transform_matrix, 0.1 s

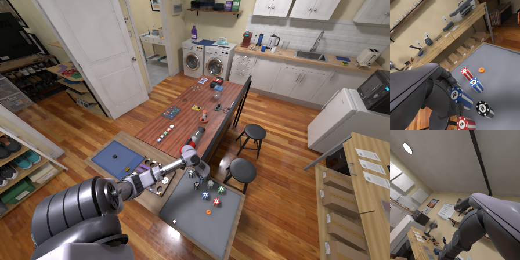R 317 -250 429, 88 0 -47, 47 0 88, 96, tips 15 -12 123, 26 105 124, 5 106 125, -16 106 122, -40 102 103. L 406 330 166, 0 0 -100, -43 90 0, 32, tips 15 -24 124, 23 -71 125, 5 -71 125, -12 -42 56, -28 -39 51. Base. Head 59 48. Camera 200 68 998, 34 57 -75, 86 -51 0
right matrix: -0.001 0.474 0.881 0.317 1.000 -0.001 0.002 -0.250 0.001 0.881 -0.474 0.429; gripper: 0.096; thumb: 0.015 -0.012 0.123; index: 0.026 0.105 0.124; middle: 0.005 0.106 0.125; ring: -0.016 0.106 0.122; little: -0.040 0.102 0.103
left matrix: -0.904 -0.428 0.004 0.406 -0.428 0.904 0.002 0.330 -0.005 0.000 -1.000 0.166; gripper: 0.032; thumb: 0.015 -0.024 0.124; index: 0.023 -0.071 0.125; middle: 0.005 -0.071 0.125; ring: -0.012 -0.042 0.056; little: -0.028 -0.039 0.051
base: 0.000 0.000 0.000
head: 1.034 0.841

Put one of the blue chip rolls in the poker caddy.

right matrix: 0.002 0.473 0.881 0.317 1.000 -0.001 -0.001 -0.250 0.001 0.881 -0.473 0.429
left matrix: -0.910 -0.414 0.002 0.366 -0.414 0.910 -0.004 0.380 0.000 -0.004 -1.000 0.173; gripper: 0.017; thumb: 0.017 -0.041 0.120; index: 0.022 -0.063 0.123; middle: 0.005 -0.062 0.122; ring: -0.011 -0.041 0.057; little: -0.027 -0.039 0.052
head: 1.031 0.841
